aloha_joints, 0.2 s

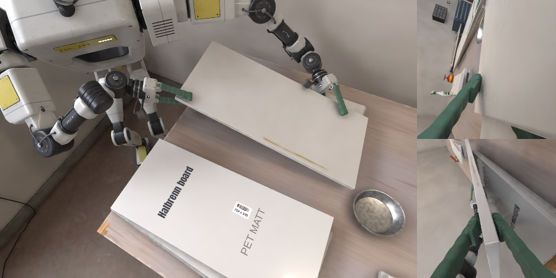R joints 88 -6 -64 112 -47 -47 -6, 427 303 233, 25 90 -36, -20 -32 -93, 17. L joints -64 99 30 51 54 10 44, 584 890 88, 96 8 -27, -25 -20 -95, 17. Torso joints 301. Camera 1017 261 926, -50 8 -86, 27 96 -6
[-1.119, 1.728, 0.516, 0.882, 0.939, 0.174, 0.768, 0.14, 1.541, -0.107, -1.112, 1.961, -0.828, -0.829, -0.113, 0.14, 0.301]

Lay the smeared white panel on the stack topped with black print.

[-1.144, 1.737, 0.522, 0.867, 0.955, 0.162, 0.781, 0.29, 1.544, -0.105, -1.109, 1.964, -0.830, -0.823, -0.115, 0.00, 0.301]
